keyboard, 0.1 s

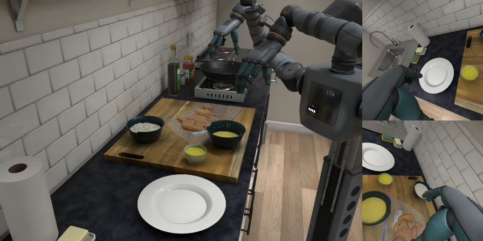R 173 291 1225, 0 100 0, -89 0 -46, 96, tips 15 -12 123, 24 105 124, 6 106 125, -10 40 68, -22 39 62. L 215 308 899, 0 100 0, 89 0 46, 96, tips 15 12 123, 21 -106 124, 4 -106 125, -13 -107 122, -28 -104 102. Camera 655, 0 43 90, 100 1 0

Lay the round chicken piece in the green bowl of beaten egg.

R> f5 w1 q1 x1 thumb 0 6 1 index 0 -7 0 middle 0 -6 0 little 0 0 -1 L> d3 r1 s4
